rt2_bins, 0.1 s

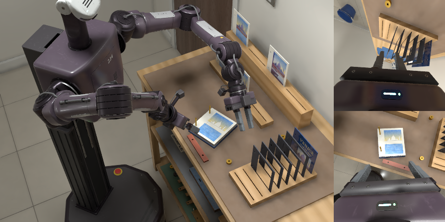R 384 102 153, 25 50 -83, 94 -32 9, 110. L 617 136 200, 48 -55 -68, 56 79 -24, 30. Base. Camera 874 -925 1498, -32 59 -74, 90 42 -6

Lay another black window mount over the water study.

0 128 128 128 128 128 128 0 136 119 129 138 120 124 185 128 128 128
